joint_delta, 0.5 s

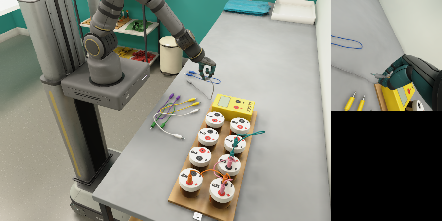R joints 3 21 29 125 84 -4 -98, 443 193 119, 2 -4 -100, 84 54 -1, 2, tips 14 29 104, 13 50 105, 5 37 54. Torso joints 581. Base. Camera 658 -774 730, -30 71 -63, 92 38 -1

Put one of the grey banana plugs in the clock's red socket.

R319634413284650069432498t501514495i502487495m500500499 B500500500
